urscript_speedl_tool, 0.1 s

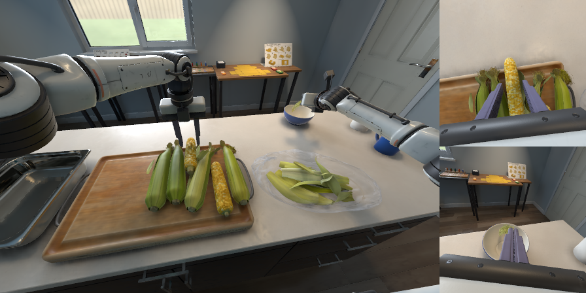R 420 320 689, 21 45 87, 97 0 -23, 0. L -112 358 439, -1 100 9, 99 0 14, 50. Base. Head -12 41. Camera 453, 0 66 75, 100 0 0

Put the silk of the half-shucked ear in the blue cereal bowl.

speedl(in_tool([-0.093, 0.005, 0.044, 0.06, 0.01, -0.04]), a=5) # right
rq_move(195) # right
speedl(in_tool([-0.003, -0.002, 0.082, 0.00, 0.00, 0.00]), a=5) # left
rq_move(154) # left
set_base([0.000, 0.000, 0.00])
set_head([0.00, 0.00])
